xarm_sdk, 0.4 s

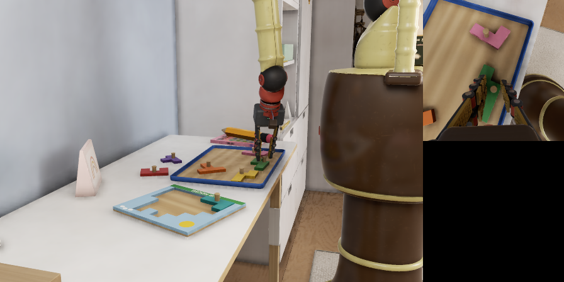R 388 -5 47, 19 -33 -92, -87 -49 -1, 30. Camera -53 1347 400, 42 -88 -22, -91 -42 -1
arm.set_servo_cartesian([388.2, -4.9, 47.3, -179.5, -22.3, -61.2])
arm.set_gripper_position(190)

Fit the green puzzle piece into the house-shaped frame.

arm.set_servo_cartesian([387.4, -4.9, 41.7, -179.4, -22.3, -61.1])
